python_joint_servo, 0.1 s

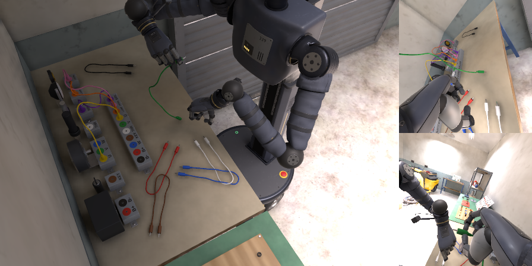R joints 65 49 -37 115 116 -73 -3, 408 -89 370, -23 43 -87, 33 88 34, 1, tips 18 34 106, 22 56 108, 6 45 62, -11 43 56, -22 42 51. L joints 33 22 -49 133 34 -92 -2, 391 7 132, 23 9 -97, -38 93 0, 16, tips 17 -25 106, 17 -68 107, 7 -43 74, -10 -41 66, -21 -39 59. Torso joints 757. Base. Camera 915 621 1214, -37 -44 -82, -76 65 0
right.servo_j([1.127, 0.848, -0.642, 2.002, 2.025, -1.270, -0.045])
right.gripper.move(0.001)
right.move_thumb(0.018, 0.034, 0.106)
right.move_index(0.022, 0.056, 0.108)
right.move_middle(0.006, 0.045, 0.062)
right.move_ring(-0.011, 0.043, 0.056)
right.move_little(-0.022, 0.042, 0.051)
left.servo_j([0.576, 0.378, -0.857, 2.320, 0.600, -1.612, -0.027])
left.gripper.move(0.016)
left.move_thumb(0.017, -0.025, 0.106)
left.move_index(0.017, -0.068, 0.107)
left.move_middle(0.007, -0.043, 0.074)
left.move_ring(-0.010, -0.041, 0.066)
left.move_little(-0.021, -0.039, 0.059)
torso.move(0.757)
base.move(0.000, 0.000, 0.000)

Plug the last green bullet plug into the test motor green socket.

right.servo_j([1.130, 0.788, -0.673, 1.889, 1.987, -1.291, -0.120])
right.gripper.move(0.000)
right.move_thumb(0.019, 0.043, 0.102)
right.move_index(0.021, 0.048, 0.103)
right.move_middle(0.006, 0.045, 0.063)
right.move_ring(-0.010, 0.043, 0.055)
right.move_little(-0.021, 0.042, 0.051)
left.move_ring(-0.010, -0.040, 0.065)
